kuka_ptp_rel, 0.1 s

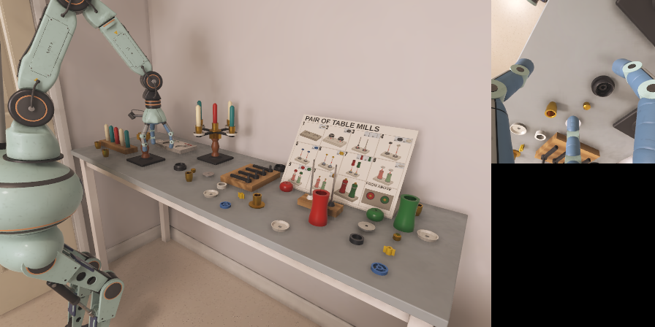R joints 19 12 126 4 34 -30, 340 -122 134, 0 -1 -100, 99 13 0, 102, tips 0 -59 150, 51 30 150, -51 29 150. Torso joints 266. Base. Camera -347 -1141 475, 74 59 -33, 63 -78 3

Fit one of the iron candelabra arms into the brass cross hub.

GRIP(142.1)
SET_thumb({thumb_x 0.0, thumb_y -3.0, thumb_z -1.0})
SET_index({index_x 1.1, index_y 0.5, index_z -0.6})
SET_middle({middle_x -1.1, middle_y 1.0, middle_z -0.6})
